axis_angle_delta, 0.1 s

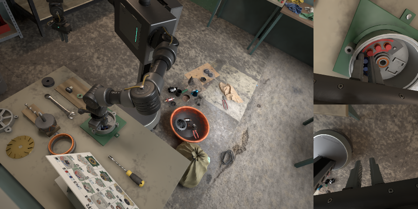R 416 -324 122, 0 0 -100, 60 -80 0, 18. L 495 330 39, 1 0 -100, -85 -53 -1, 11. Base. Camera 647 783 973, -45 -37 -81, -80 58 18

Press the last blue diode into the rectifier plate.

right position: 0.3 0.3 0.0; rotation: -0.48 0.88 0.03 0.2
left position: -0.1 0.1 -1.2; rotation: -0.51 0.85 0.12 0.6; gripper: 0.0
base: 0.0 0.0 0.0
